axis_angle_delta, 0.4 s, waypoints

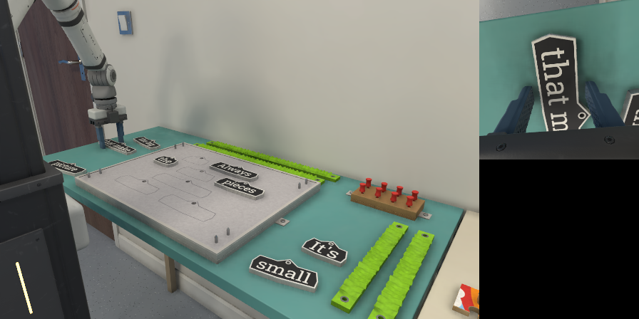R 388 -441 813, 0 0 -100, 1 -100 0, 57. Base. Camera -698 75 1183, 64 -68 -36, -73 -69 0

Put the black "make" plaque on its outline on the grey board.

position: 0.0 0.0 0.0; gripper: 3.5
base: 0.0 0.0 0.0
